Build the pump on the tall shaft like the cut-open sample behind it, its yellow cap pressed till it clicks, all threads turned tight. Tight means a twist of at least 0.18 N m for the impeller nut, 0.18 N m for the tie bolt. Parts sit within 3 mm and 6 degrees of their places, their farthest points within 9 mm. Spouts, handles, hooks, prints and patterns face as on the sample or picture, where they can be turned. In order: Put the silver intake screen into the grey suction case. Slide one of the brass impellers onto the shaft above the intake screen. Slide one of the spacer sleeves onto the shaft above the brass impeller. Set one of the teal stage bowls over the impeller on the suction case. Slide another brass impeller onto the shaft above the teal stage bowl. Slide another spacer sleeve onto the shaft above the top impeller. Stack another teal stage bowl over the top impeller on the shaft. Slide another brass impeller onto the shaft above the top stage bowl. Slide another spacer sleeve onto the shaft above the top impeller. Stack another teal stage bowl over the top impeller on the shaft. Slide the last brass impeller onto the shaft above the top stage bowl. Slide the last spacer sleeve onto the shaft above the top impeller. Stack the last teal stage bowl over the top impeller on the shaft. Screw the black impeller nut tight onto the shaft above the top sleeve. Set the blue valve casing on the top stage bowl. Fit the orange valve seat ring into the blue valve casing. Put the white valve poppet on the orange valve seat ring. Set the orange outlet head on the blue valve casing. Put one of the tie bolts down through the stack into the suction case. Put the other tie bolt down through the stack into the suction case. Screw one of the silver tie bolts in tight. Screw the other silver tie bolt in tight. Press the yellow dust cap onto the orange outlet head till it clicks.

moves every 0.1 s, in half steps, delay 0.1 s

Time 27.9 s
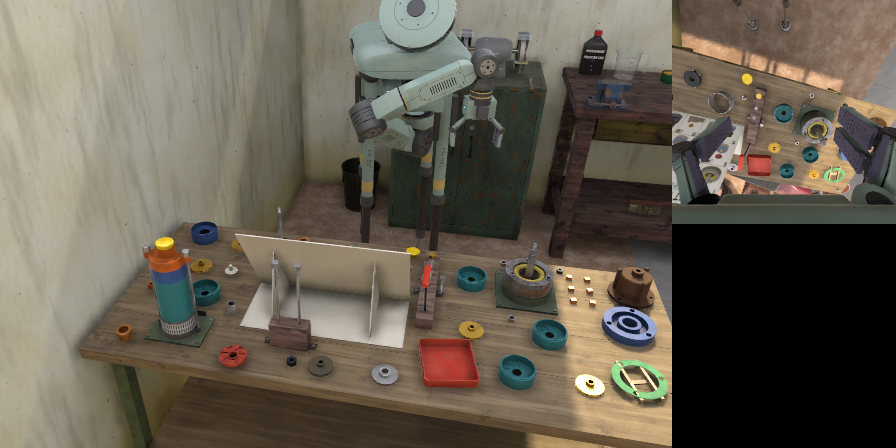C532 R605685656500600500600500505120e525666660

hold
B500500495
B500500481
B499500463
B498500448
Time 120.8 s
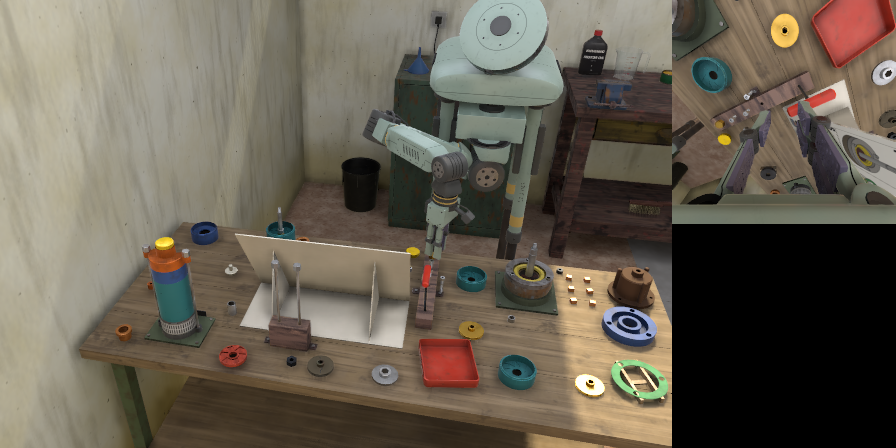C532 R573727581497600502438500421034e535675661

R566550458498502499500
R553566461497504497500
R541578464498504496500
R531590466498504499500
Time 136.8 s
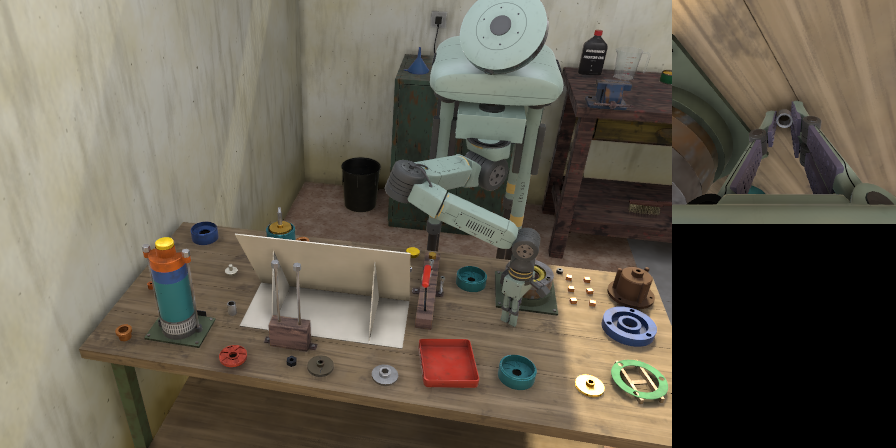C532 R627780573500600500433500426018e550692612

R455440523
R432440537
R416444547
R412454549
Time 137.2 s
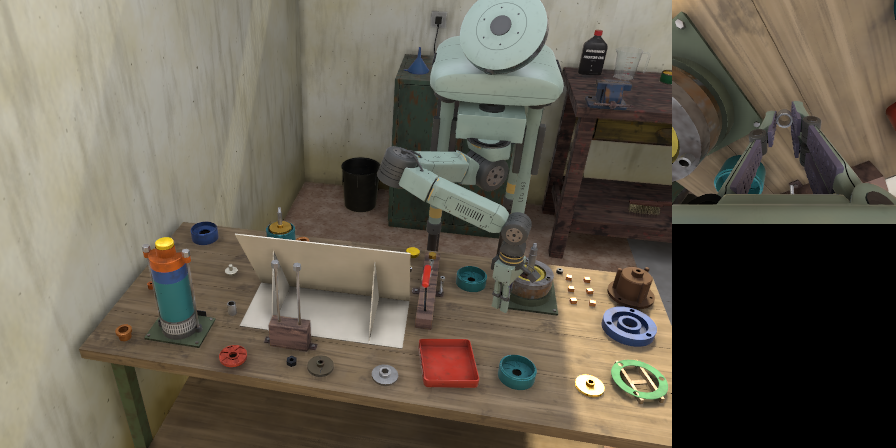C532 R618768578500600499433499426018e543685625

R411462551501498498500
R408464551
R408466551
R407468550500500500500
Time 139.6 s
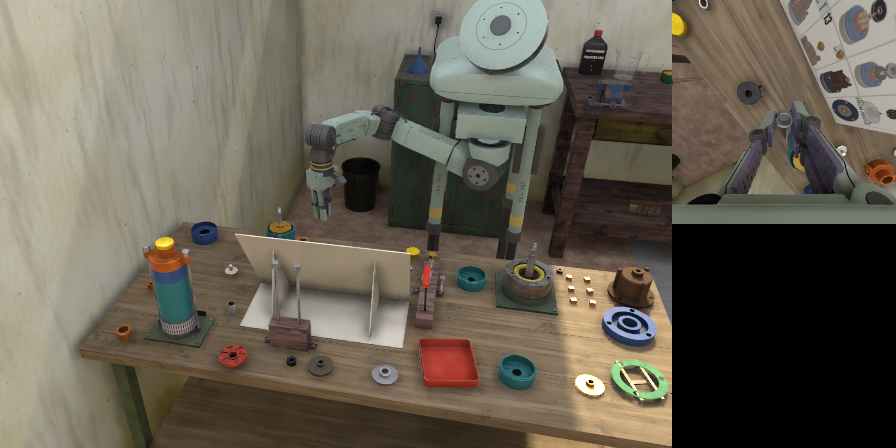C532 R490728633502600498433500426018e540688706

R397482537
R398486535502502504500
R409496531
R426502524
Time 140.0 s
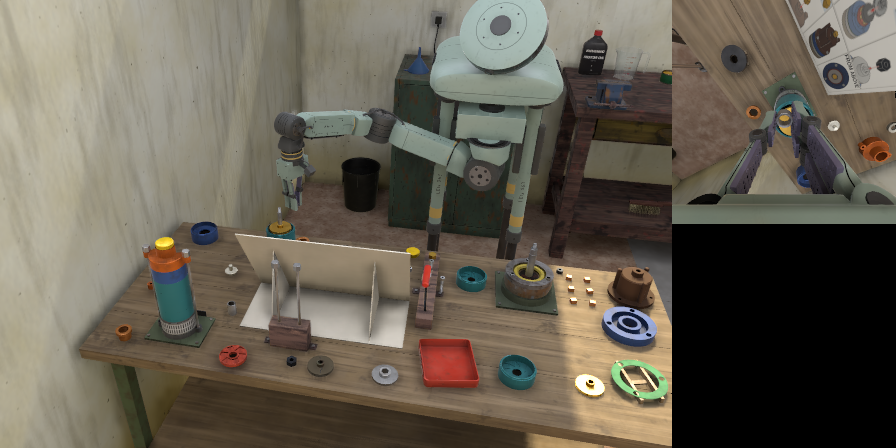C532 R465724643501600499433500426018e535686692

R457504511
R486502501503500503500
hold
hold
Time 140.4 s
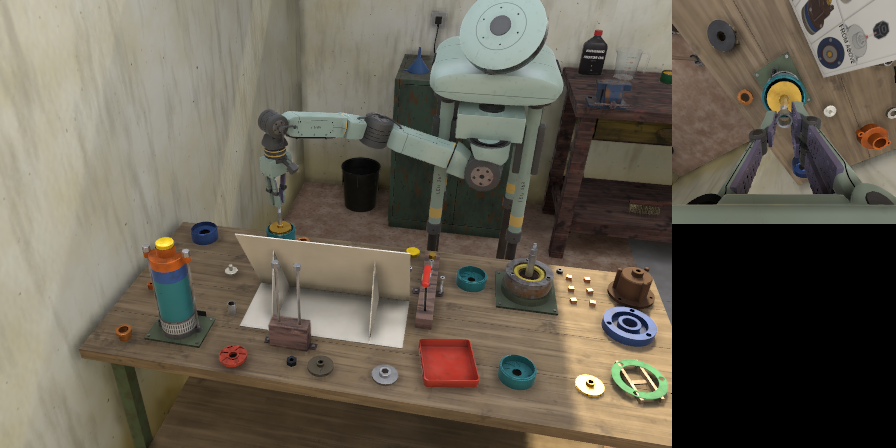C532 R457724645501600500433500426018e533687688

hold
R500500497
R498500496
hold
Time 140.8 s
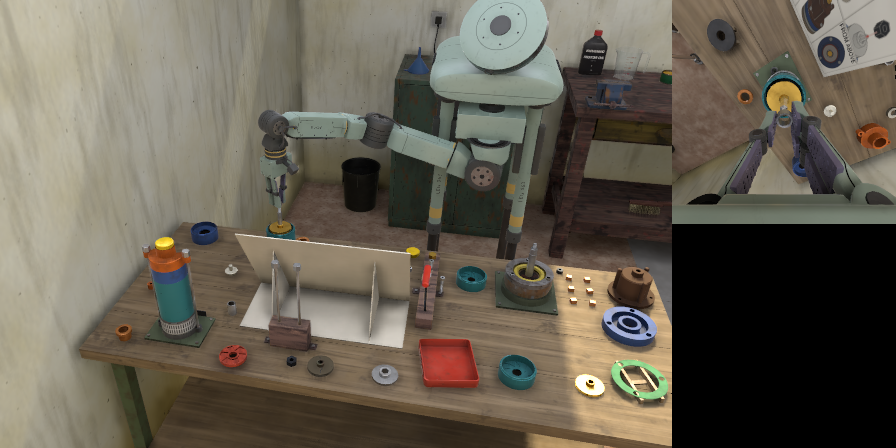C532 R457724645500600500433500426018e533686688

hold
hold
R502510504
R503522505
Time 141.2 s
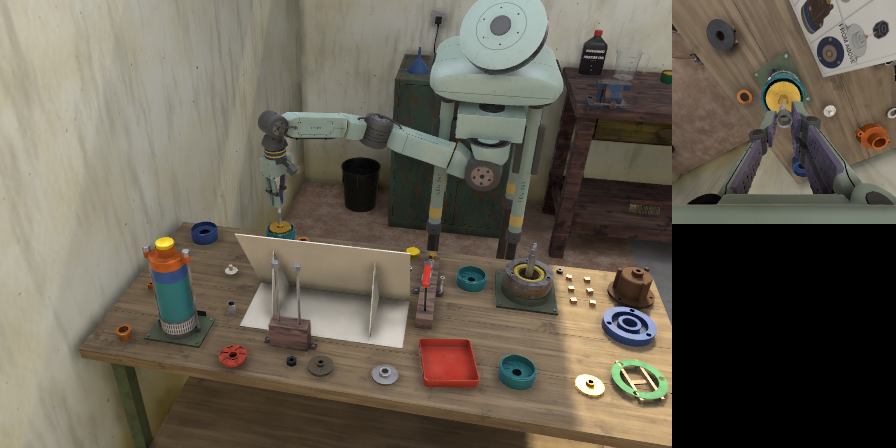C532 R457725645500600500433500426018e533686687

R502528504
R500528500
R500532500
R500536500
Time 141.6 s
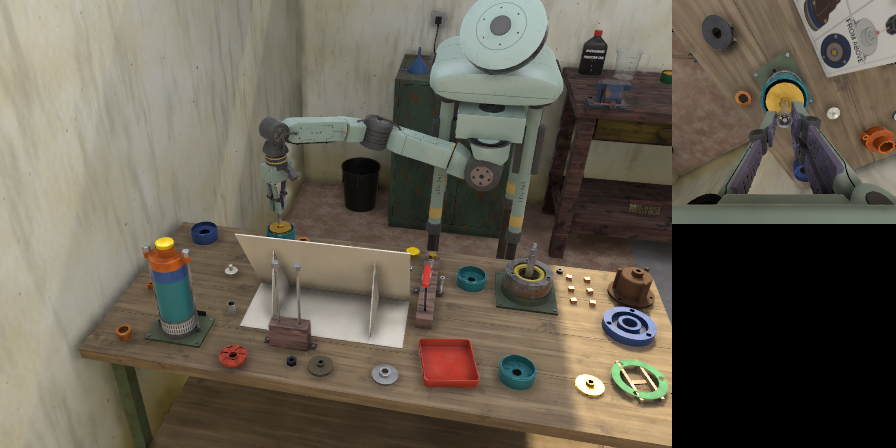C532 R457731645500600500433500426018e533689690

R500542500
R500548500
R500540500
R500524500
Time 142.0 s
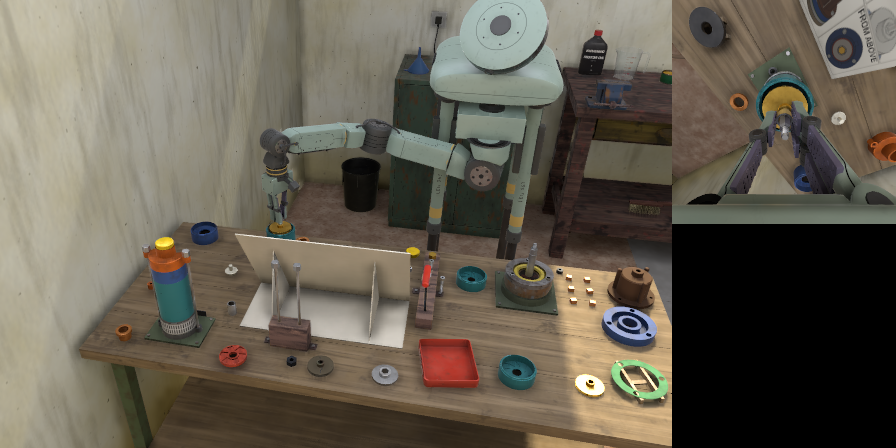C532 R457740645500600500433500426018e533694692

R500508500
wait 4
R500500503
hold
hold
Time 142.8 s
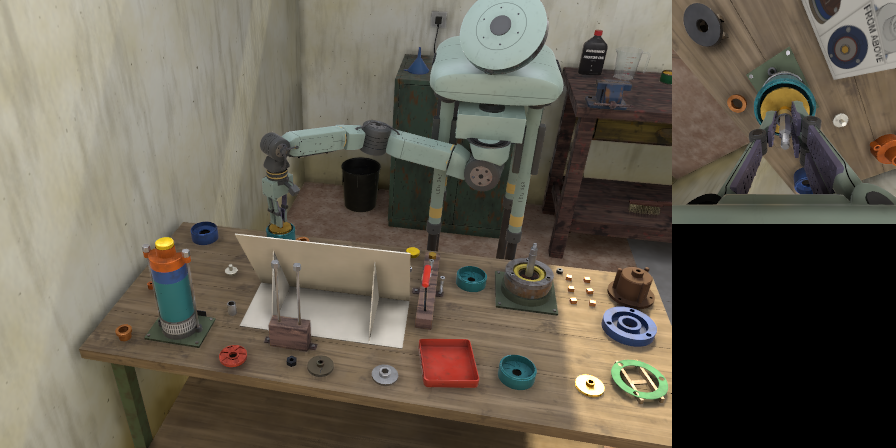C532 R457742645500600500433500426018e533695693

R502500501500500500513
hold
hold
hold
hold
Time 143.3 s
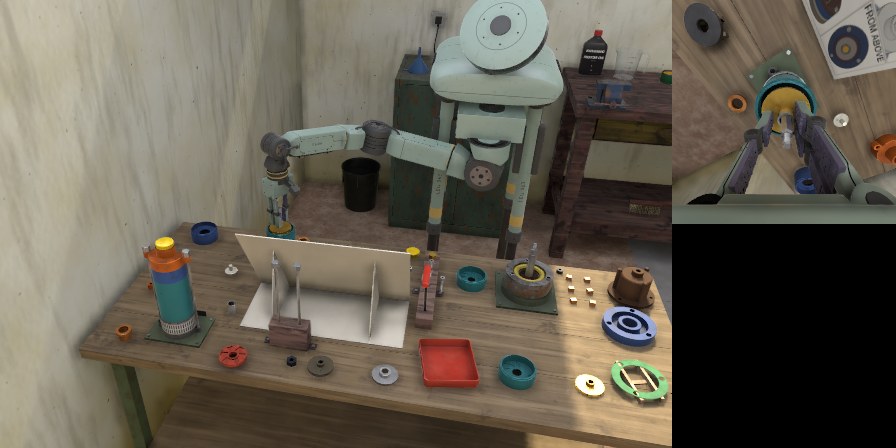C532 R458742646500600500433500426031e533695693

hold
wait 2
R499470502
R497440500
R500418500500502500500
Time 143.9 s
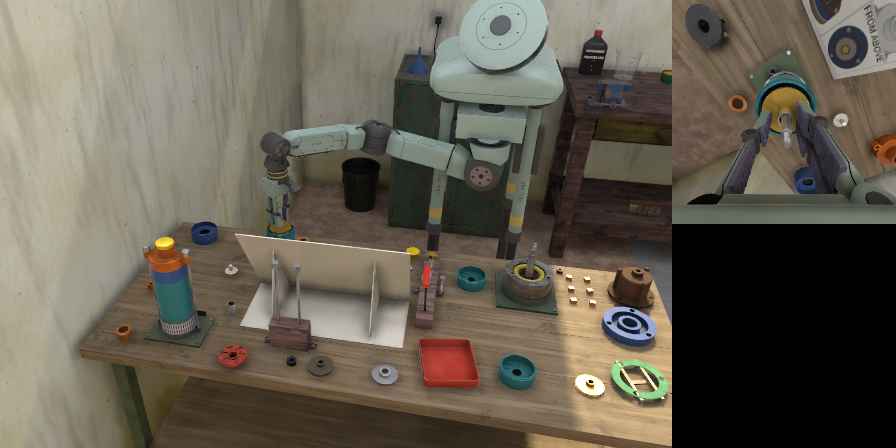C532 R457740646500600500433500426031e533694693

R504416498
R520426488
R543442476
R565462463502498501500
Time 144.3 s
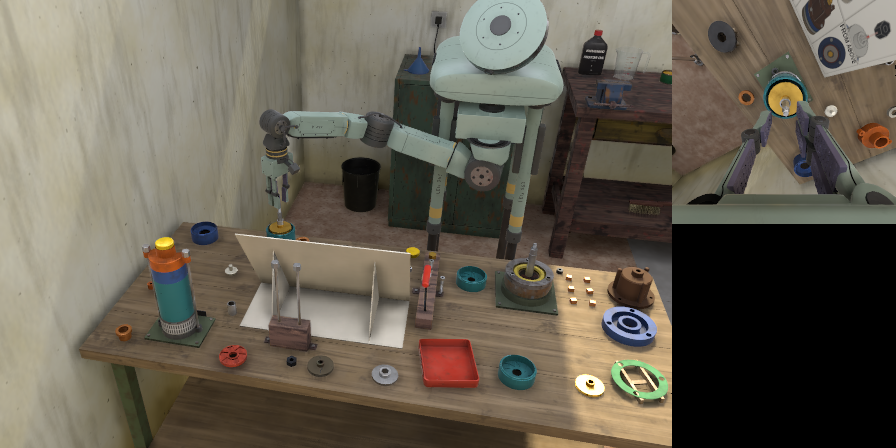C532 R459723645500600500432500427031e534685689

R580478454502498501540
R589490449502498501540
R593498445502498501540
R598502441500498500540
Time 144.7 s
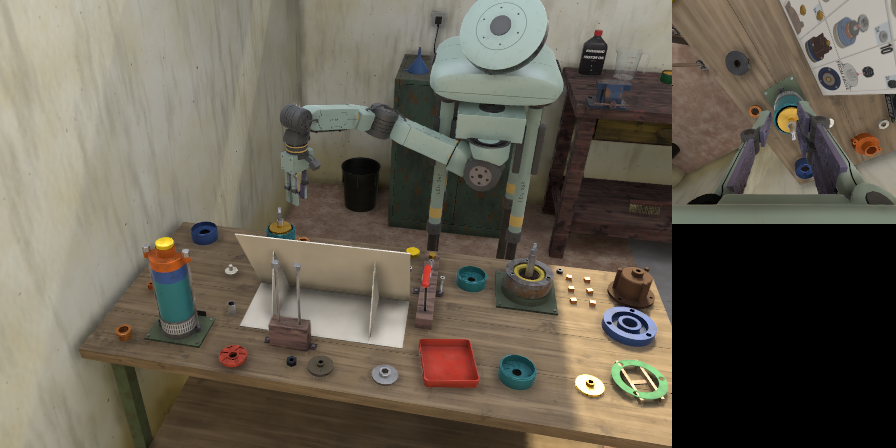C532 R476717636498600501433500426035e538681697

R597506443500498500540
R594508443501498498540
R595508441503498500540
R595508441502500501539
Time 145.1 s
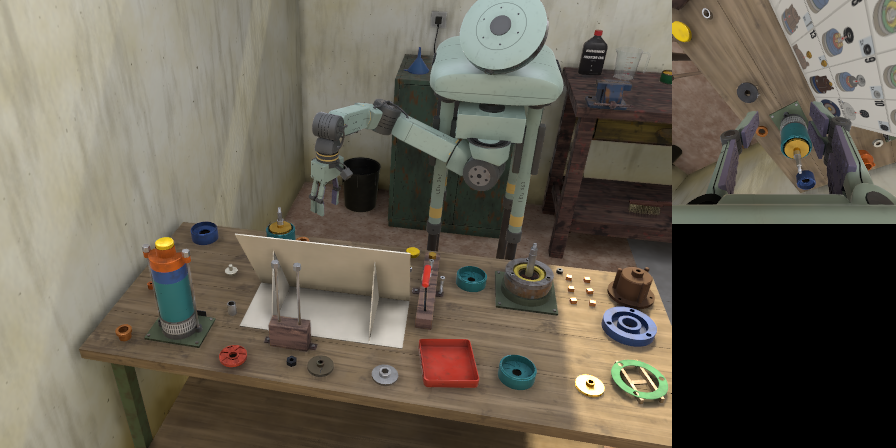C532 R497717624497600502434500425068e539680700

R597508443500500500500
R593510445500498500500
R594510443
R594510443501498498500
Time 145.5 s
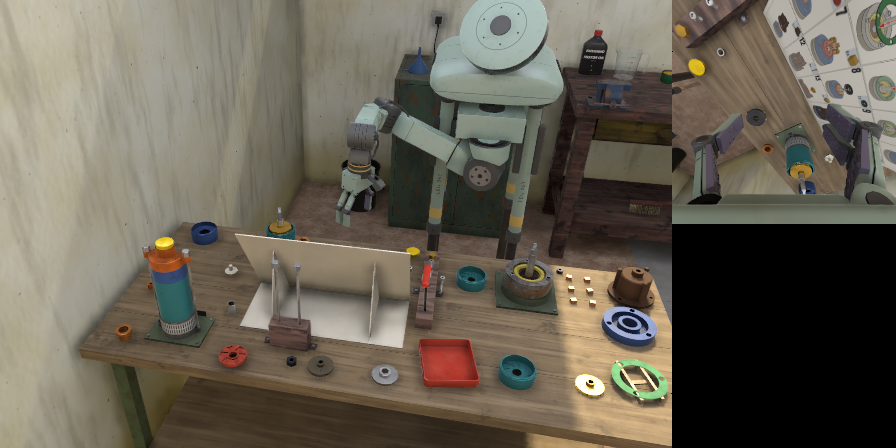C532 R518719612495600504435499424103e539677696

R597510443
R595510441500500500500e482508443
R594510440500500500500e480512437
R595512439e488498430
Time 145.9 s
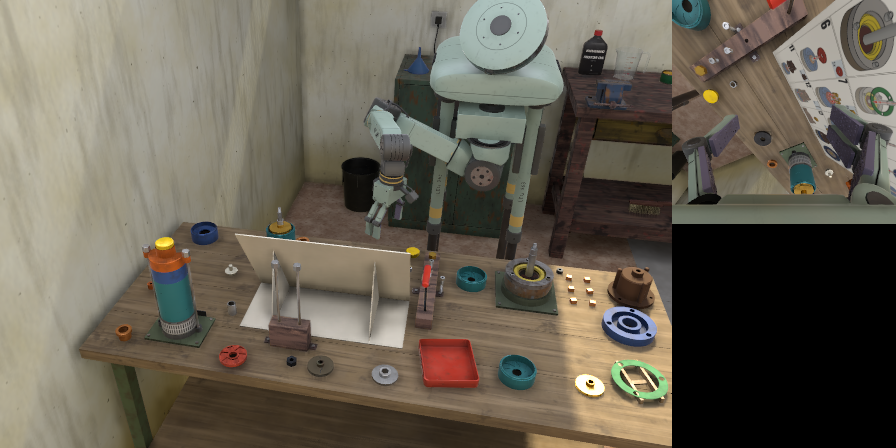C532 R539721600494600504435500424107e537675686

R593512442
R594514440
R588516438
R583520434e499508408
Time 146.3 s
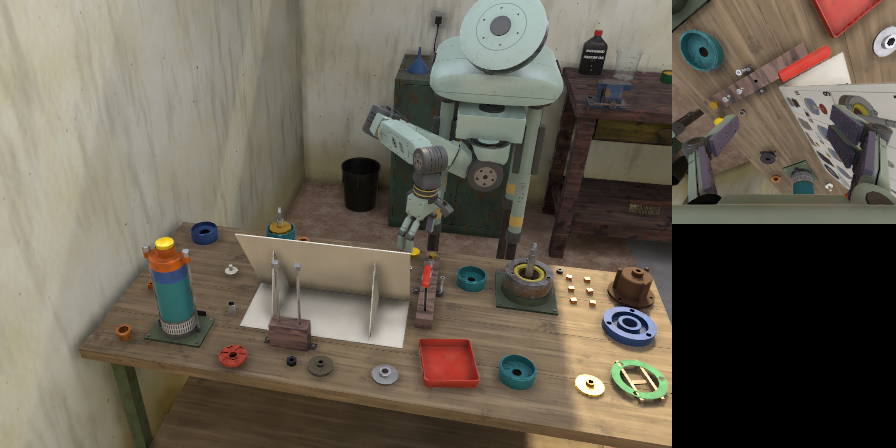C532 R560724587494600505435500424107e536673669

R582526430e496528398
R574534426e504526402
R571540424497502497500
R564546423
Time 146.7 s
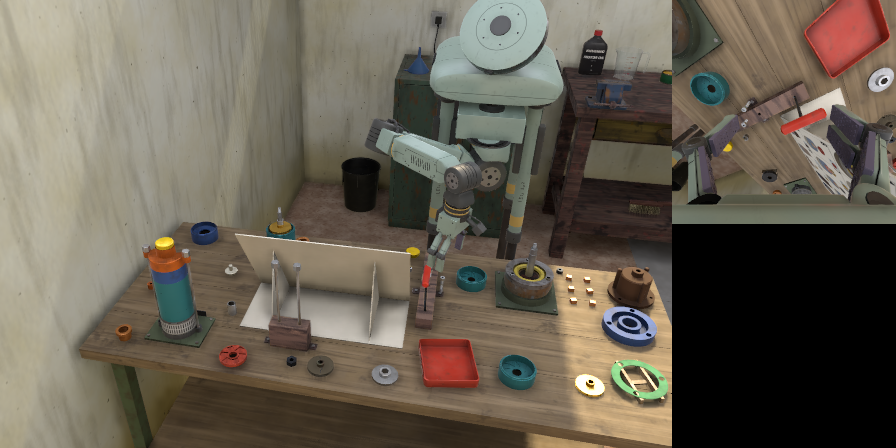C532 R578730572494600505435500424107e537676648

R560552422497500497500
R555556421497500497500
R552558421495502496500
R551558423
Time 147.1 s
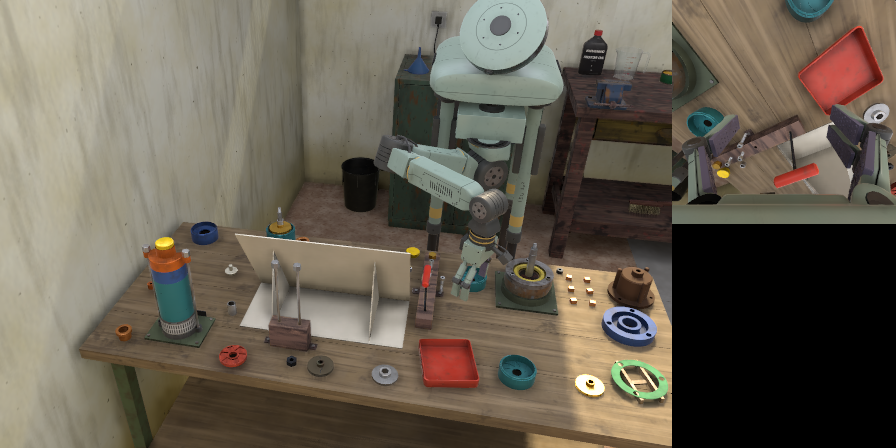C532 R592741555496600504435501424107e543681627

R551558423496502499500
R552560421496502499500
R551560420495502496500
R548560423
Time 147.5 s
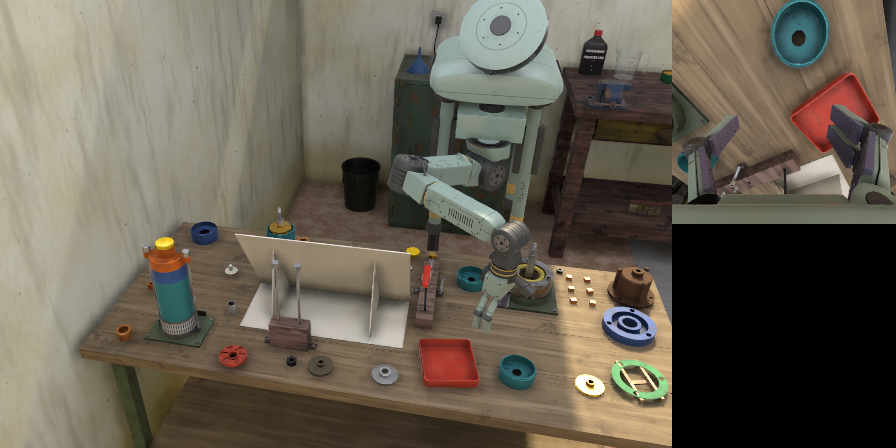C532 R605755537498600503433501425107e555690606

R547558425494500498500
R539548434
R529538449
R516522472
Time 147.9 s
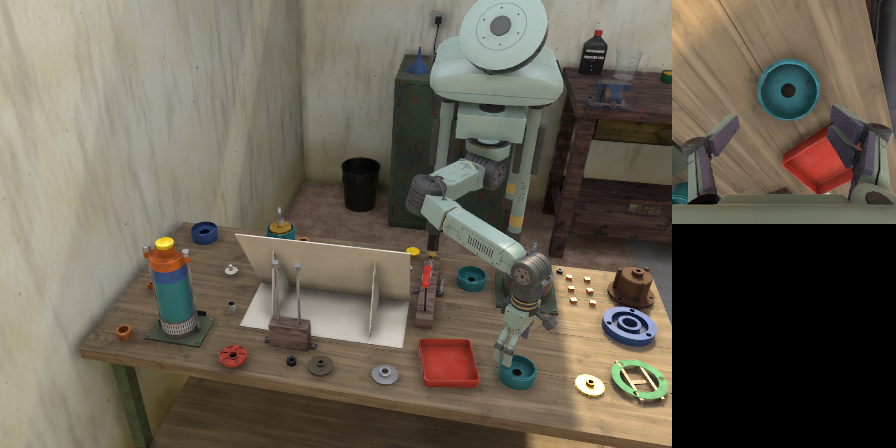C532 R615766523499600501433501426107e564696597

R503508490
R497500497
R497500500498502499500
R498500499
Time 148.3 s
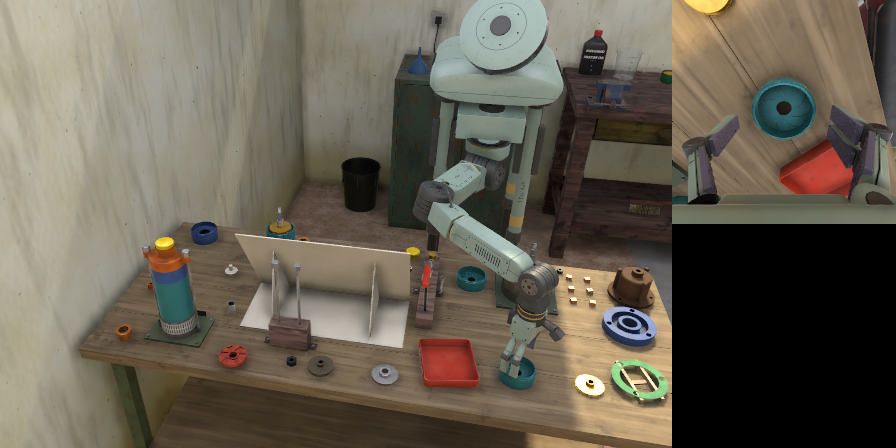C532 R617769520499600500433500426107e567698594

hold
R500502500
R500514500
R500528500
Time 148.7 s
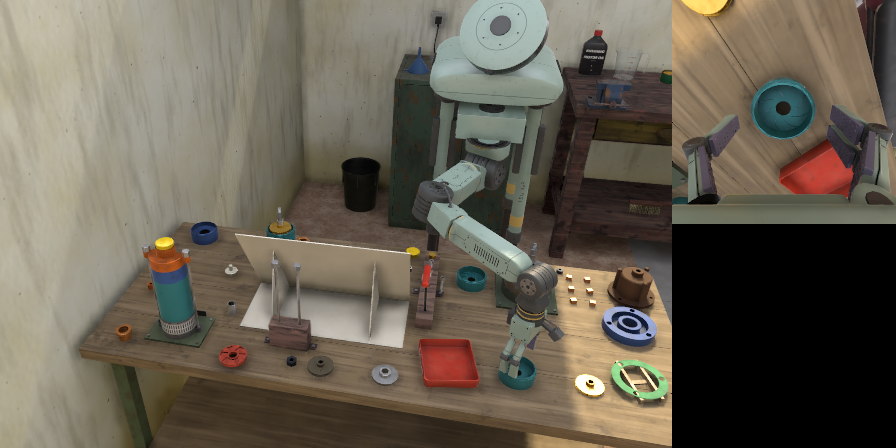C532 R617769520500600500433500426107e567699594

R500538500
R500540500
R500530500
R500518500
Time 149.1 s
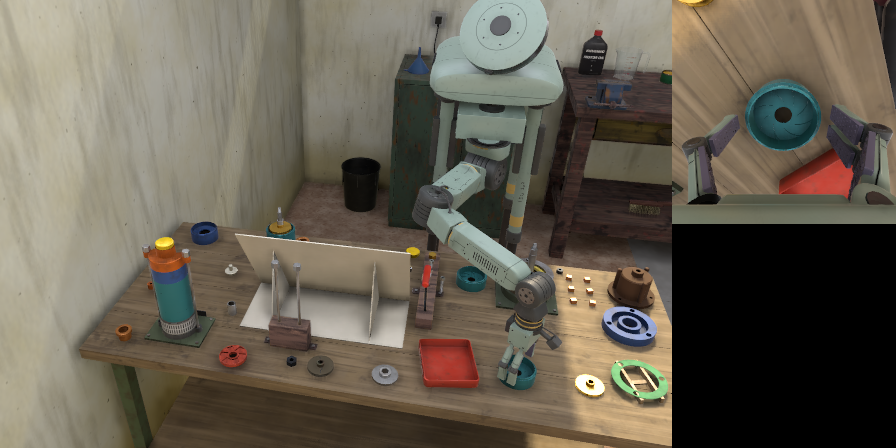C532 R617776520500600500433500426107e567702594

R500508500
hold
hold
R500500500500500500480
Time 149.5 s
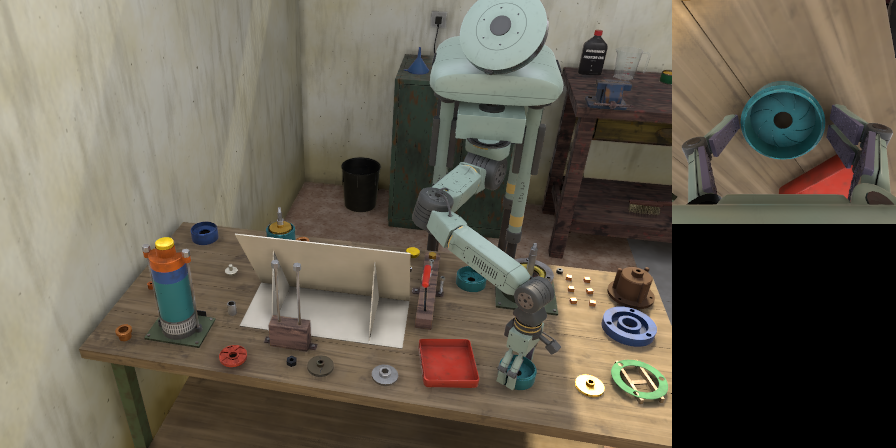C532 R617779520500600500433500426107e567704594

hold
hold
hold
hold
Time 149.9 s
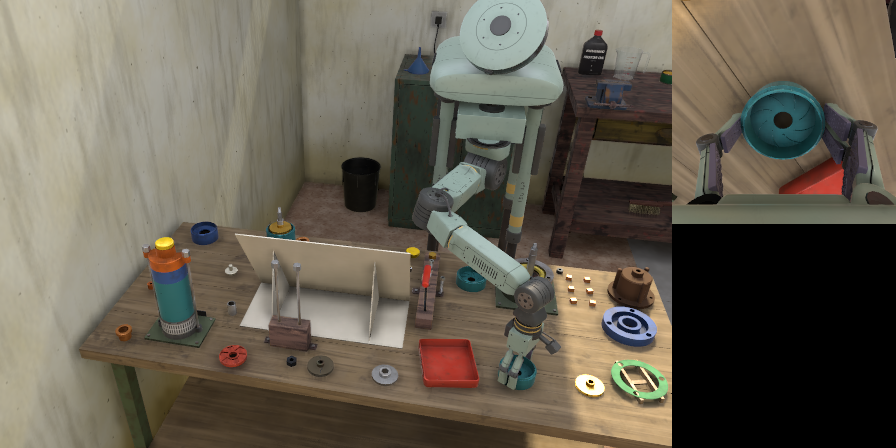C532 R617779520500600500433500426090e567704594

hold
hold
R500500500500500500496
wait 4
R498480506502498501500
R493462515502494504500
R476446535503492505500
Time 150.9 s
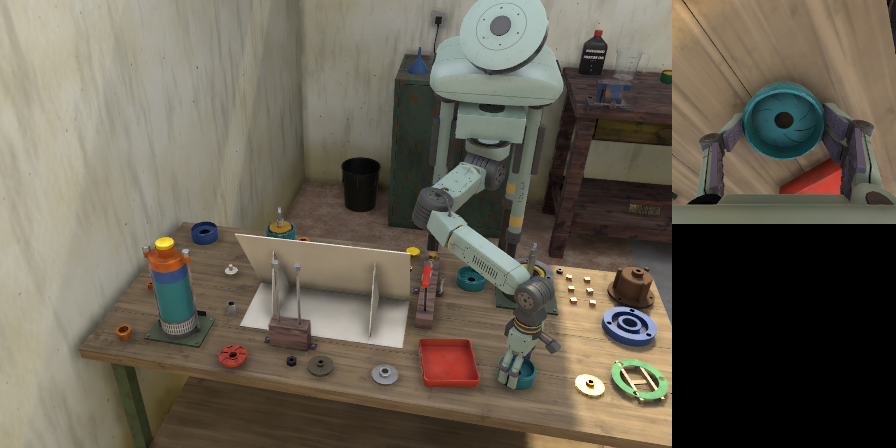C532 R617778520500600501433500426090e567703594

R460442558505490507500
R448442572508490506500
R446442575508490506500
R445434576506488508500
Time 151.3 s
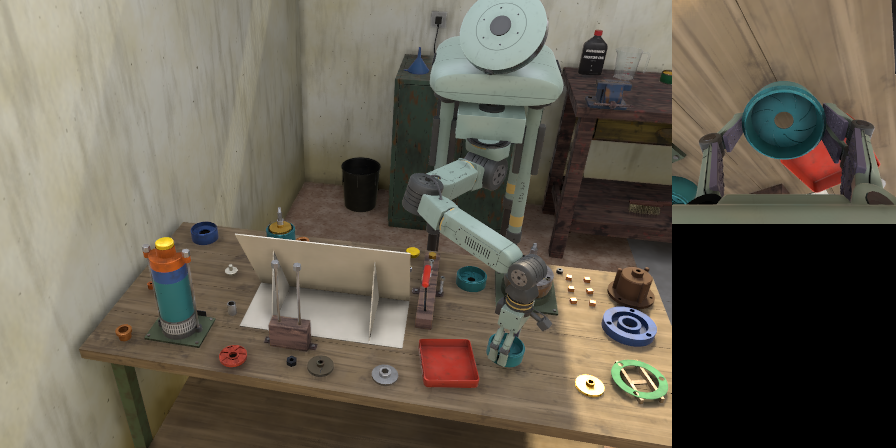C532 R607765533494600504439500421090e556692604

R446428575506486508500
R450424570506488505500
R452422567506488505500
R452420564505488507500
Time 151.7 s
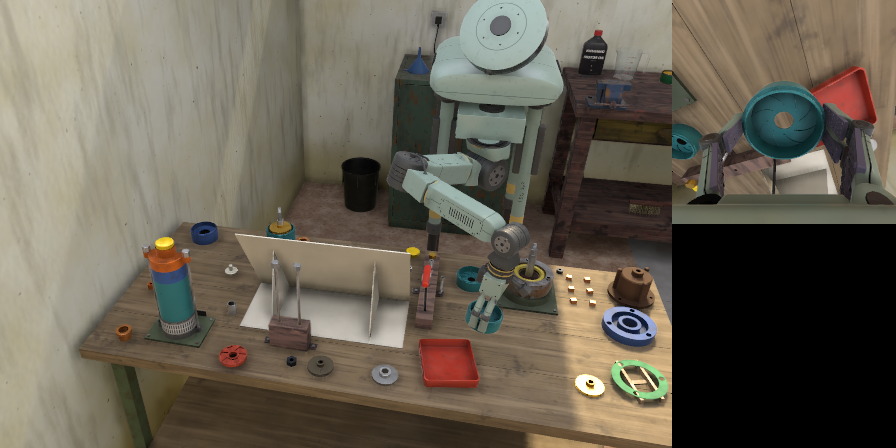C532 R597752547489599506446499416090e549684615

R451420566505488507500
R448422569506488505500
R447426567505490504500
R440436569503490503500
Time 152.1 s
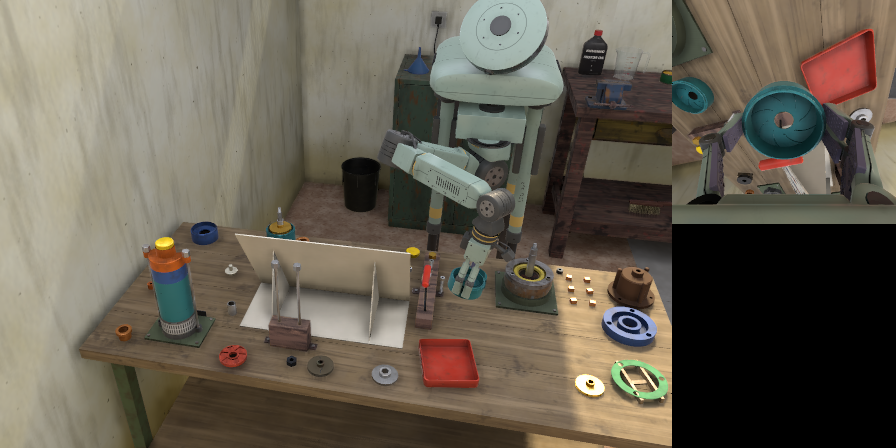C532 R585734563484598508455500411090e543673635

R434448573502490501500
R426460571502492501500
R420474561502492501500
R411488554500492500500
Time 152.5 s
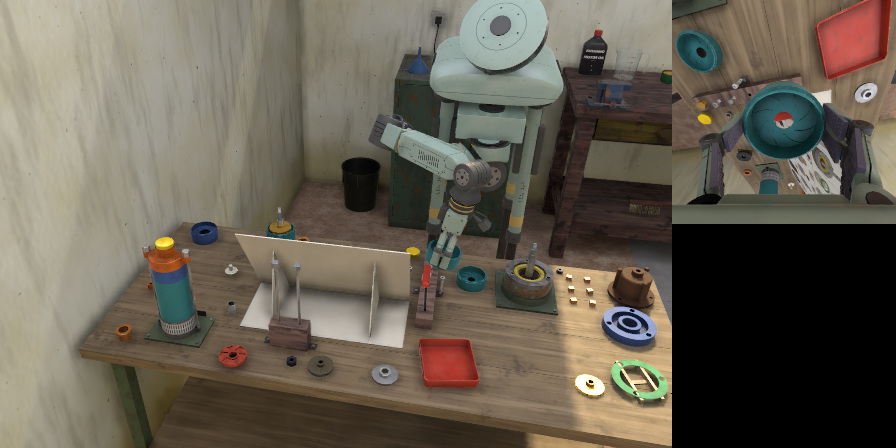C532 R572725576483598507460499408090e539671650

R406496547500492497500
R402498546500492497500
R401498548500494497500
R403498552500494497500
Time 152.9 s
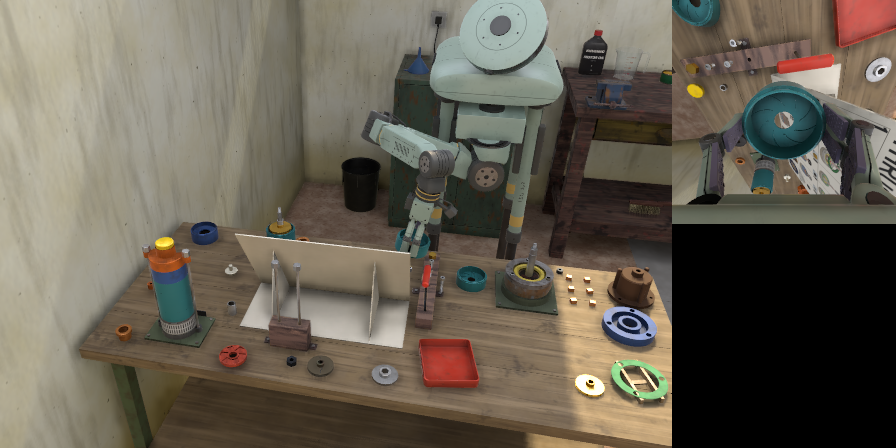C532 R549724588484599505467500406090e534678672

R406496554500494497500
R406494557498494496500e509508570
R407492558498496496500e518492567
R407490558498496499500e515496554
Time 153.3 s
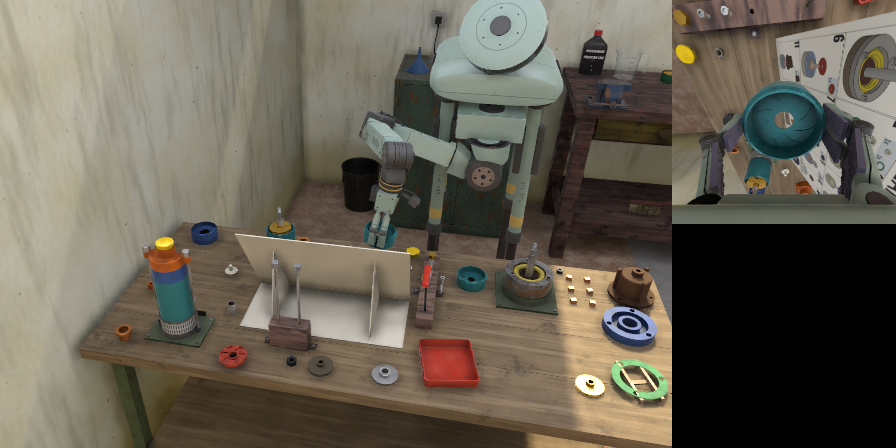C532 R530724598487599504471500404090e534682684

R406488560500496497500e510508545
R408490561498496496500
R410490561498498496500
R410490561498498496500
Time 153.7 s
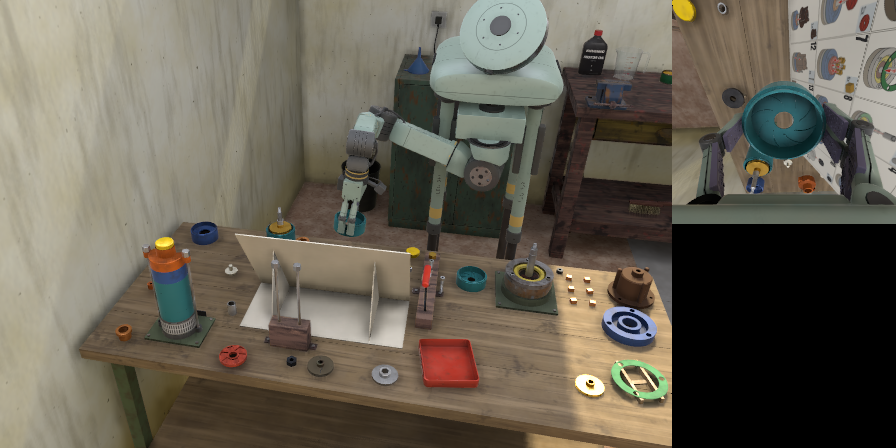C532 R509722611490600503474500403090e536683694

R408490561498498496500e512484517
R409490562500498497500e511478509
R410488561500498497500e501492496
R412494559498498496500e495504491
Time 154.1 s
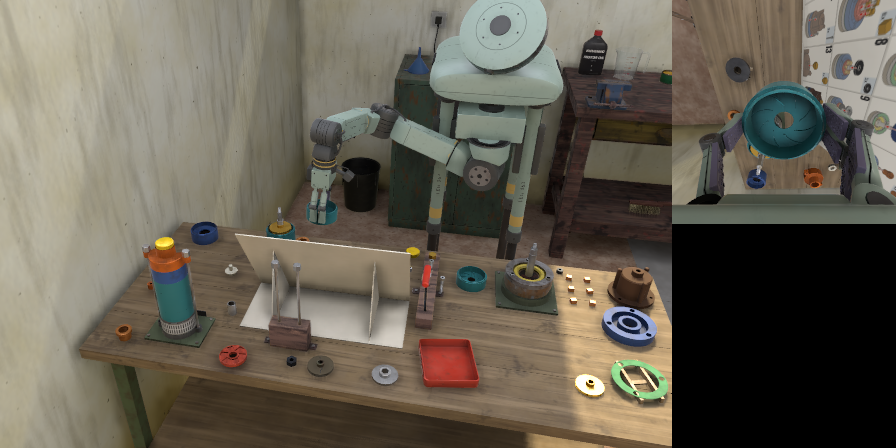C532 R489721624494600501476500403090e538682698

R409498560
R413502558500500497500
R422506553500500497500
R430512546500500497500
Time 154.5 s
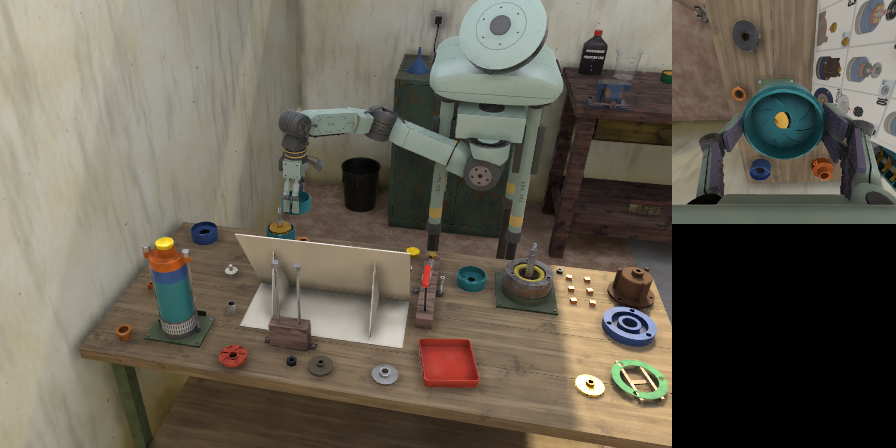C532 R469720637498600500477500403090e536684694

R445512535
R469506518
hold
hold
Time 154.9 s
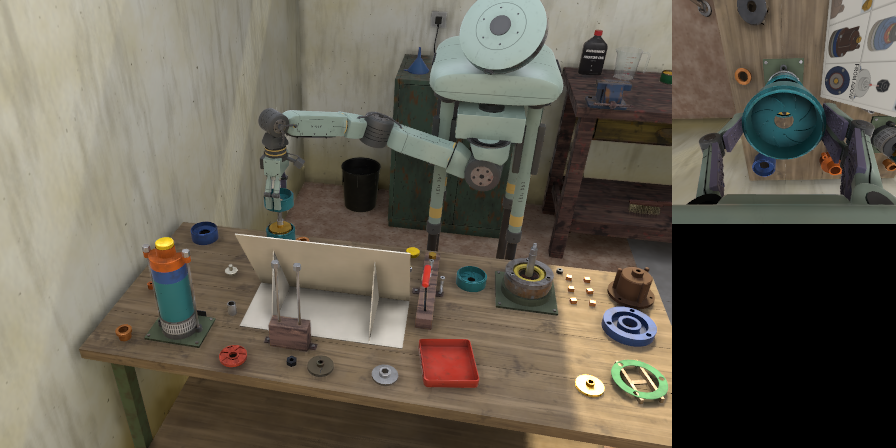C532 R457723645500600500477500403090e533686688

hold
hold
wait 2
R500496497
hold
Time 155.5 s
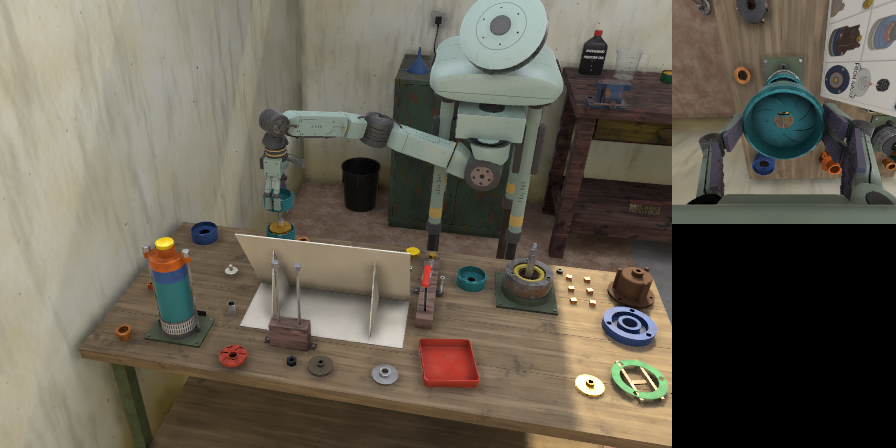C532 R457723645499600500477500403090e533686688

hold
hold
R503514503
R505534504
